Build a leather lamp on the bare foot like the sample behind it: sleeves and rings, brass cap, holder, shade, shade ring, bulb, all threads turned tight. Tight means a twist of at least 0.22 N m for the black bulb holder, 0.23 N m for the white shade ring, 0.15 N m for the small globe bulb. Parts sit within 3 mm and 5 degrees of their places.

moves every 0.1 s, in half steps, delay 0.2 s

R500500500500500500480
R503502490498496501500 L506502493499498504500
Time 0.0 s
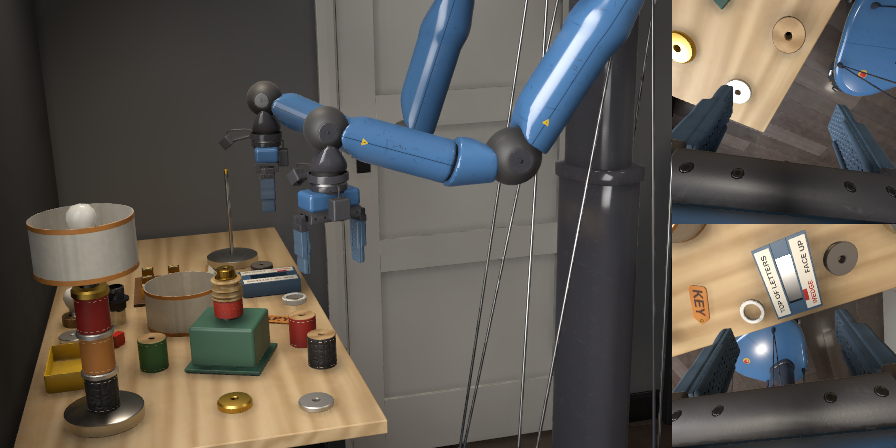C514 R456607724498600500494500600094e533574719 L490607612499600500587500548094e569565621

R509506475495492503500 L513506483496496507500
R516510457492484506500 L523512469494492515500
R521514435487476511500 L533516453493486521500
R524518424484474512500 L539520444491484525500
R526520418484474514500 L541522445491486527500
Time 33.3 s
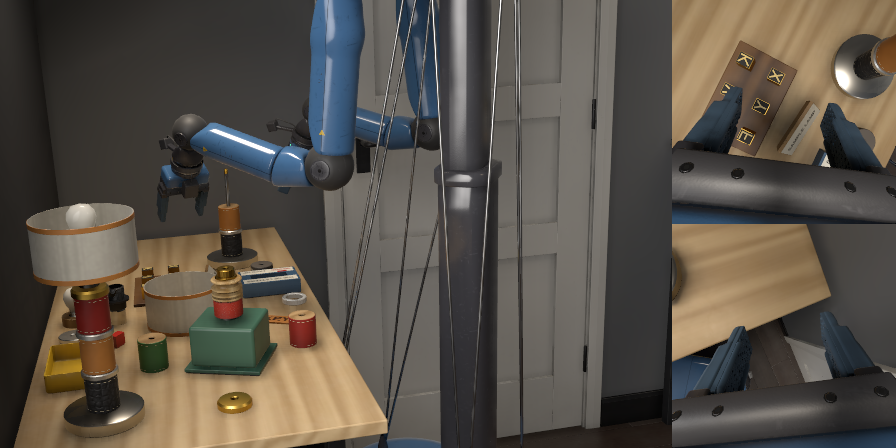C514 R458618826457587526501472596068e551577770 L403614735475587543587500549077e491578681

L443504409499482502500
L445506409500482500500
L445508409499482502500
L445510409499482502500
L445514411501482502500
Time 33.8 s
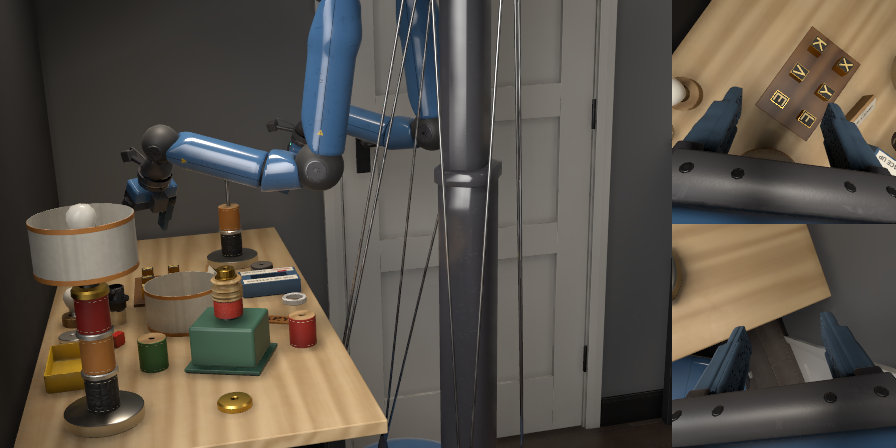C514 R458618826457587526501472596068e551577770 L386616707467586539577501564077e484577679

L445518411501484502500
L447526412501484502500
L448532414501484502500
L451540419501484502500
L454548424501484502500
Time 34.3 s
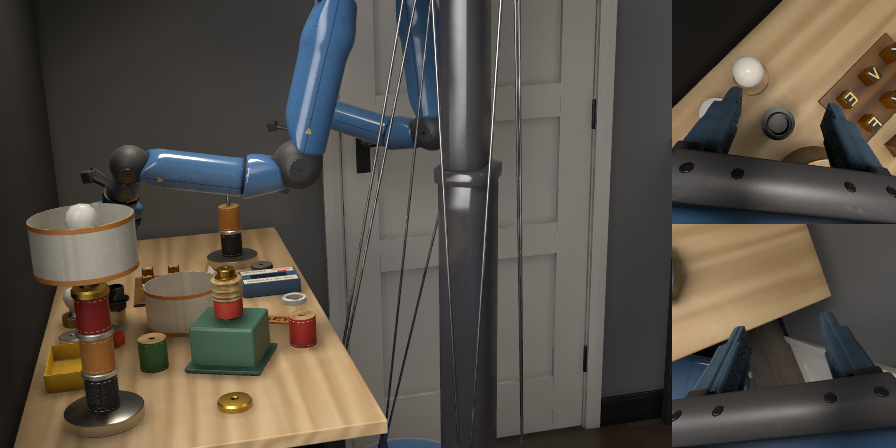C514 R458618826457587526501472596068e551577770 L372621685460585535567500574077e475575676

L460562432501486502500
L466570441501490502500
L477562463501492502500
L489546480
L498524493
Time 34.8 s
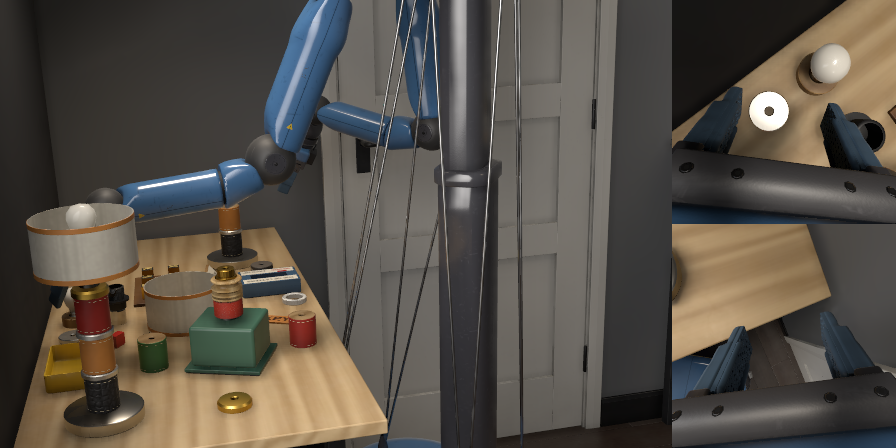C514 R458618826457587526501472596068e551577770 L360637666455583532557499582077e463571669

L500508500
hold
hold
hold
hold
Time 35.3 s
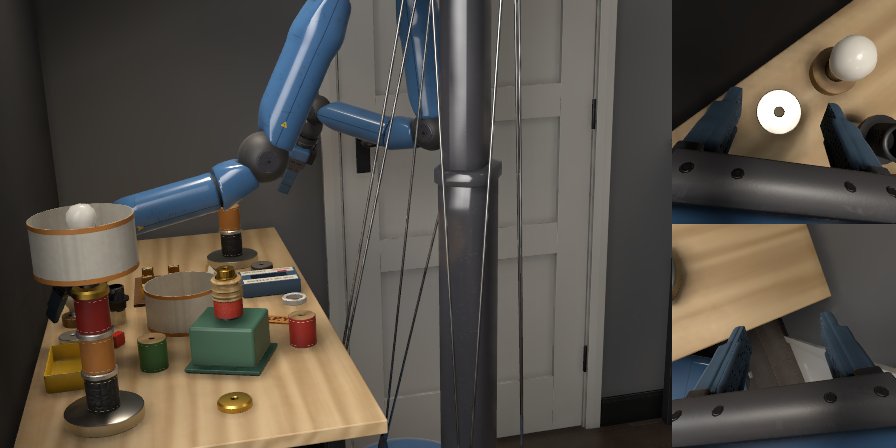C514 R458618826457587526501472596068e551577770 L359642665454583532556500583077e460569668

L498514501
L497532503
L493542504
L490546506
L492538506
L495526505
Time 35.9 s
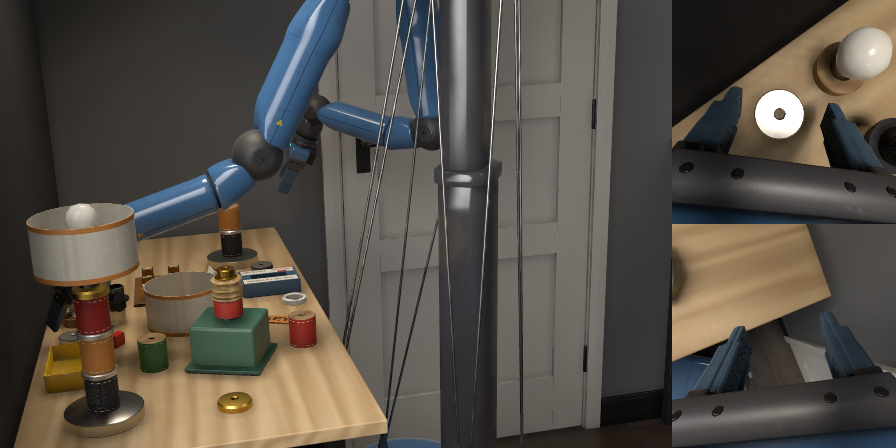C514 R458618826457587526501472596068e551577770 L359648665454583532556500583077e456568667

L498512501
hold
hold
L502498501500500500469
hold
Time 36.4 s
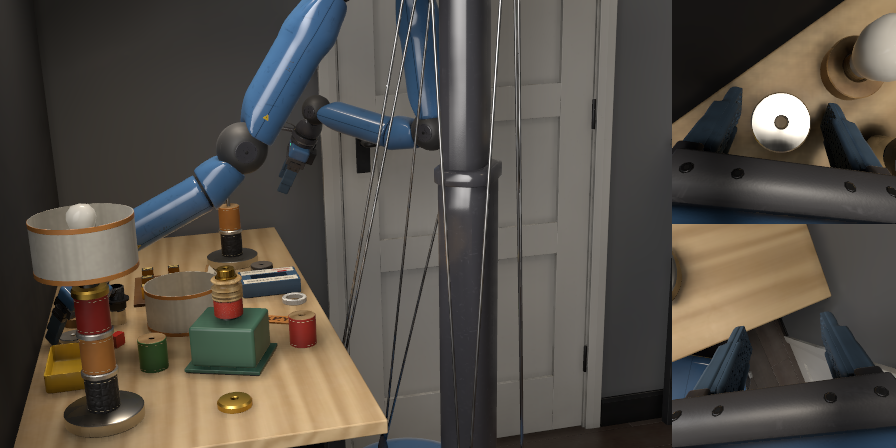C514 R458618826457587526501472596068e551577770 L357654666454583532556500583077e450564666

hold
hold
hold
hold
hold
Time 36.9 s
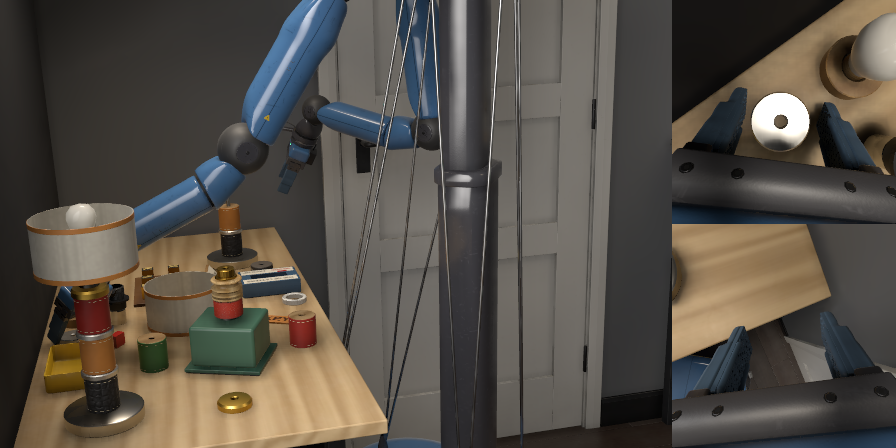C514 R458618826457587526501472596068e551577770 L357654666454583532556500583062e451565666

hold
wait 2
L500480500
L500456500
L505432505
L511416515500502500500
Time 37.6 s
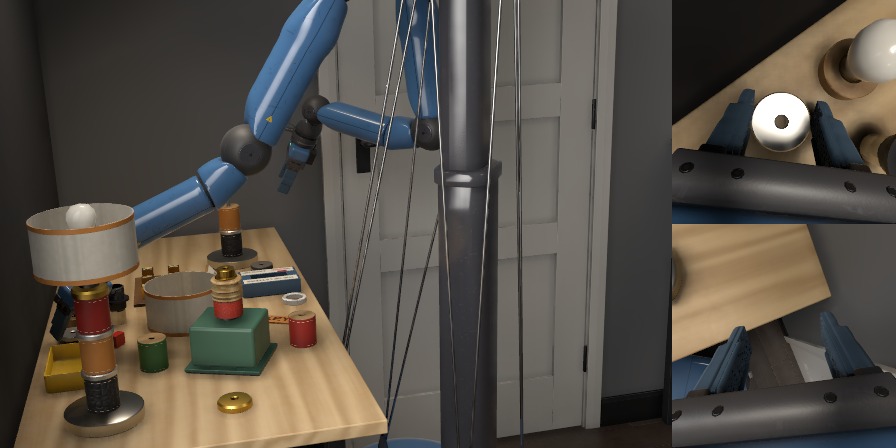C514 R458618826457587526501472596068e551577770 L357651666454583532556500583056e452565666

L519414532498506499500
L529420549498510499500
L537434563501514498500
L544444576501516498500
L547452581499516498500
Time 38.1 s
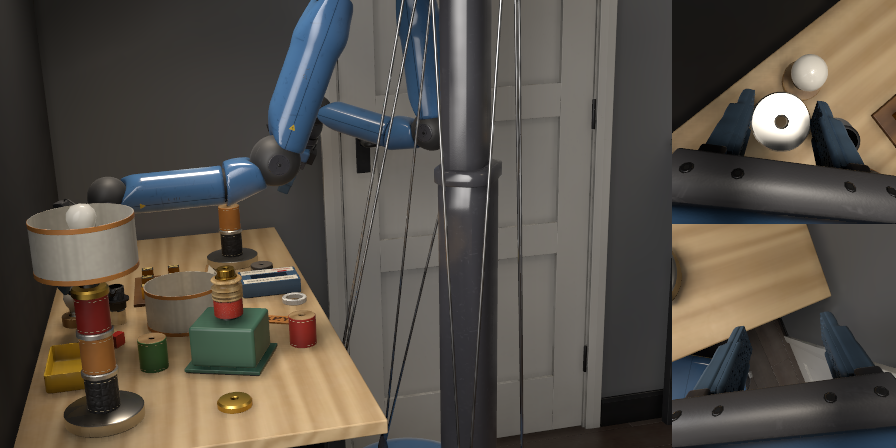C514 R458618826457587526501472596068e551577770 L363630675456584533561501579056e465572671

L549458583499516498500
L549460583500518500500
L551462583500518500500
L550464585501518498500
L550464585501518498500
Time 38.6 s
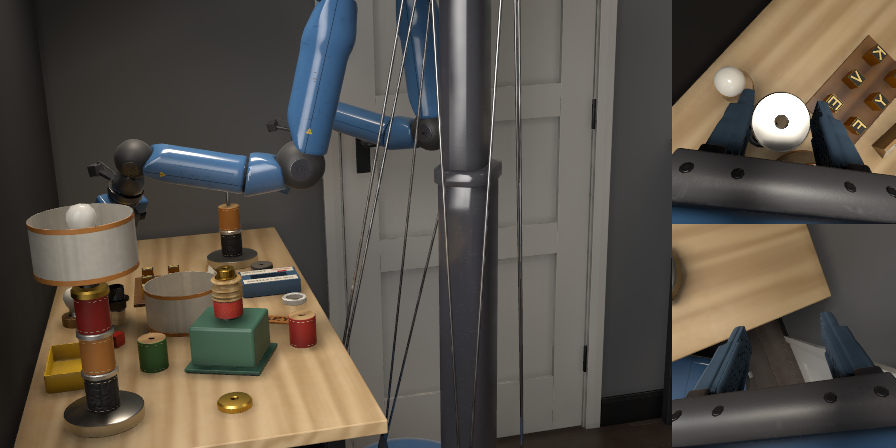C514 R458618826457587526501472596068e551577770 L376617697463585538572501569056e477576677

L550464585502518499500
L552466586502518499500
L552466586502518501500
L552468586502518501500
L552468586502518499500
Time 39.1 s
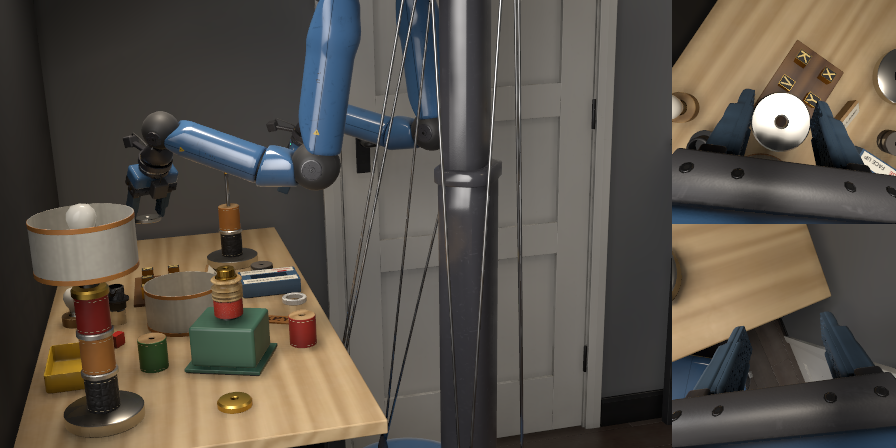C514 R458618826457587526501472596068e551577770 L392606722471585544583500555056e485577681

L552468586502518499500
L552468586502518501500
L550466585502516501500
L550466585502516501500
L550466585504518501500
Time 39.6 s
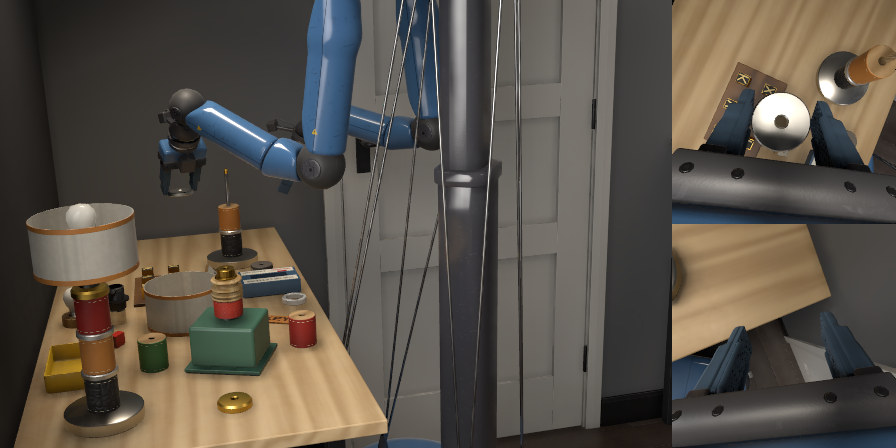C514 R458618826457587526501472596068e551577770 L406599744477585548591500542056e487577683

L551466582504518501500
L548468577502516501500
L536476561502512501500
L524484541502508499500
L511492520
